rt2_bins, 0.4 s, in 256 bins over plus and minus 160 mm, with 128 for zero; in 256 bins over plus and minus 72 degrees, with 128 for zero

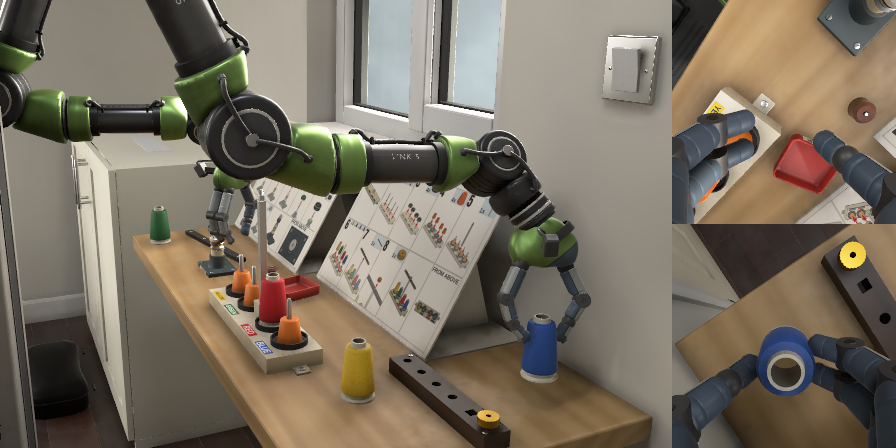R 607 -333 113, -12 -28 -95, -92 40 0, 32, tips 0 -25 145, 12 25 146, -12 24 146. L 317 239 121, 0 0 -100, 77 64 0, 42, tips 0 30 145, 12 -29 146, -12 -29 146. Base. Camera 28 -1095 513, 33 90 -27, 94 -34 1

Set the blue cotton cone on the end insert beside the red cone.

0 76 186 160 128 128 135 219 128 128 128 128 128 128 128 128 128 128 128 128 128 128 128 170 128 128 128 128 128 128 128 128 128 128 128 128
